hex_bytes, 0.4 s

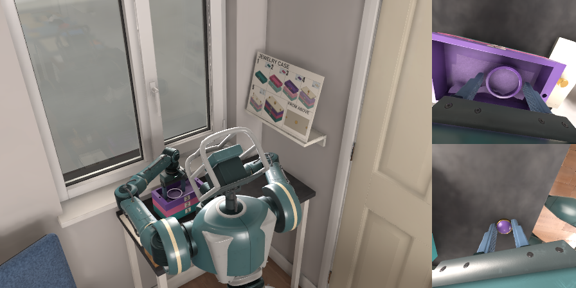R -55 1222 1287, 0 100 -1, 86 0 -50, 32. L -219 1139 1441, 0 100 0, -80 0 -60, 85. Base. Camera 1240, -1 52 85, 100 2 0

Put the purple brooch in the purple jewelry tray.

8407EB5E5800800800C0A7FB8066A97D68067FF3A8800800800
